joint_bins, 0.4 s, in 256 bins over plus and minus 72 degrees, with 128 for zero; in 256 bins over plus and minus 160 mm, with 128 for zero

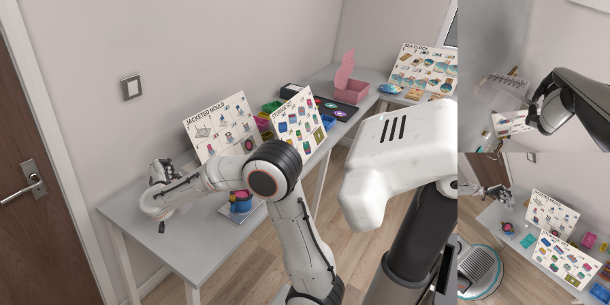R joints -8 17 115 -118 64 36, 675 -159 146, 5 -94 -34, 100 6 0, 0, tips 25 50 155, 26 80 157, 9 64 89, -14 61 80, -31 59 72. Torso joints 368. Base. Camera -30 474 879, 50 -66 -56, -80 -61 1

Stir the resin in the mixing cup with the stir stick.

134 127 129 124 123 131 0 128 128 128 128 128 128 128 128 128 128 128 128 128 128 128 128 128 128 128
